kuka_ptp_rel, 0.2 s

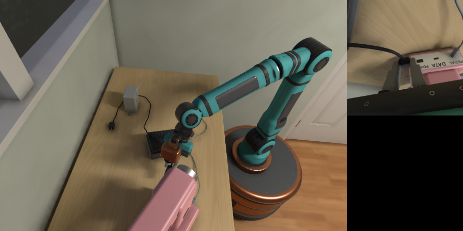R joints -26 -3 112 28 47 -55, 604 355 89, 23 50 -83, -91 41 -1, 21. Base. Camera 624 782 879, -2 -66 -75, -100 -4 6

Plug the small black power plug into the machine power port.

PTP_REL {A1 -1.42, A2 -2.35, A3 5.31, A4 7.76, A5 -7.84, A6 -3.59}
GRIP(0.8)
